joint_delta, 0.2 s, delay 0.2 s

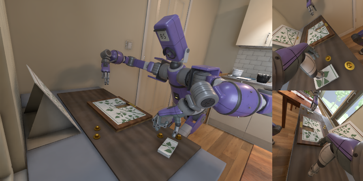R joints 143 79 -96 97 123 -76 -53, 481 -333 130, 0 0 -100, 36 93 0, 96, tips 15 -11 123, 24 105 124, 6 105 125, -10 40 66. L joints 122 84 -83 112 116 -66 -46, 449 289 74, 0 1 -100, -35 94 1, 56, tips 15 -11 124, 24 -82 125, 6 -82 125, -10 -40 66. Torso joints 253. Base. Camera 838 597 383, -54 -79 -30, -84 54 11

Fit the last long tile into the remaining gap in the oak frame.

R500500500500499500500500t500500500i500500500r500500500 L459520487456517524419501t500501500i500500500r500500500 B500500500
